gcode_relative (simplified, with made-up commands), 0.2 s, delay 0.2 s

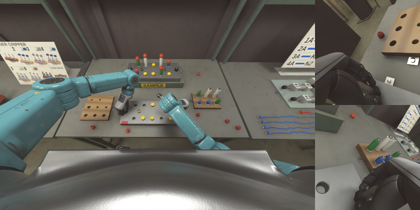R 394 -136 56, 0 -1 -100, 47 -88 1, 19, tips 15 29 124, 24 62 126, 6 63 126. L 397 201 57, 0 0 -100, 83 -56 0, 19, tips 16 -28 124, 24 -62 125, 6 -63 126. Base. Head 0 60. Camera 97 1 636, 50 0 -87, 0 -100 0

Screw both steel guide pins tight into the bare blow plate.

T1 G91 G1 X0.3 Y-0.8 Z-0.6 A0.1 B-0.3 C21.6 S24.9
T1 M100 (thumb) 0.1 -2.2 -0.6
T1 M100 (index) 0.3 2.3 -0.7
T1 M100 (middle) 0.0 2.6 -0.7
T2 G91 G1 X-0.7 Y0.3 Z-0.1 A0.0 B0.0 C21.4 S25.3
T2 M100 (thumb) -0.4 2.6 -0.7
T2 M100 (index) -0.6 -2.6 -0.6
T2 M100 (middle) 0.0 -2.1 -0.6
